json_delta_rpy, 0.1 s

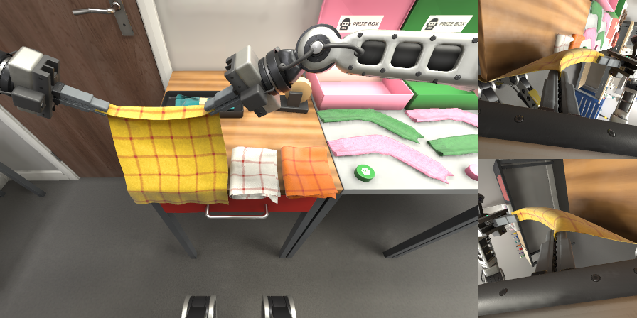R 454 52 984, 8 83 -56, 6 -56 -83, 2. L 452 272 984, 10 -82 -56, -4 -57 82, 2. Base. Head 0 52. Camera 115 0 1250, 62 0 -79, 0 -100 0

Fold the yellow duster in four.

{"right": {"position": {"x": 9.7, "y": 0.8, "z": -3.5}, "rotation": {"roll": -0.5, "pitch": -0.4, "yaw": -0.2}, "grip": 0.03}, "left": {"position": {"x": 10.7, "y": -0.2, "z": -4.0}, "rotation": {"roll": 0.7, "pitch": -0.7, "yaw": 0.4}, "grip": 0.03}}
